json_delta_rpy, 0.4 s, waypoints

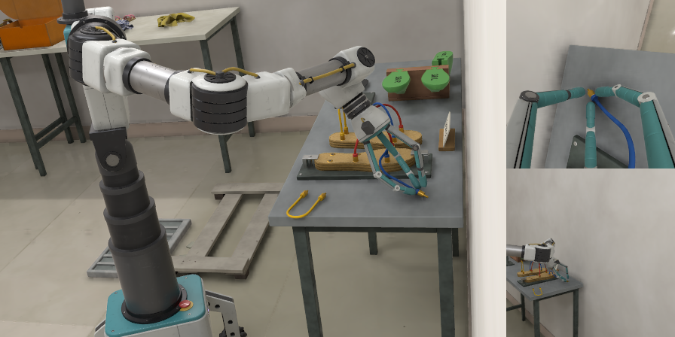R 675 -404 827, 42 -41 -81, -57 57 -59, 18, tips 0 -16 199, 13 8 199, -13 8 199. Base. Camera 232 -1623 1511, 7 91 -42, 98 -15 -16

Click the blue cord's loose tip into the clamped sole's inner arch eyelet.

{"arm": {"position": {"x": 3.8, "y": -1.1, "z": -8.0}, "rotation": {"roll": -0.1, "pitch": 0.3, "yaw": -0.9}, "grip": 0.12, "thumb": {"thumb_x": 0.0, "thumb_y": -0.7, "thumb_z": 0.2}, "index": {"index_x": 1.2, "index_y": 0.5, "index_z": 0.4}, "middle": {"middle_x": -0.9, "middle_y": 0.7, "middle_z": 0.4}}, "base": {"forward": 0.0, "left": -0.1, "turn_left": 0.0}}
